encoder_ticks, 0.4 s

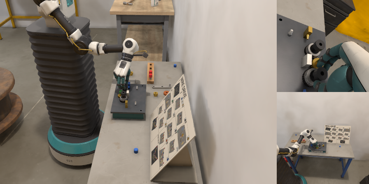R joints 29 0 68 -37 -105 98, 485 -337 910, 0 1 -100, -27 -96 -1, 26, tips 14 26 124, 24 67 125, 6 67 125, -10 43 56, -22 42 51. Torso joints 443. Base. Camera 795 -1506 1696, -16 81 -57, 98 19 0
2383,2048,2819,1631,849,3166,26,14,26,124,24,67,125,6,67,125,-10,43,56,-22,42,51,443,0,0,2048

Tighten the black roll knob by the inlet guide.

2224,2085,3070,1734,1080,2681,29,14,25,124,24,69,125,6,68,125,-10,41,61,-22,40,55,443,0,0,2048
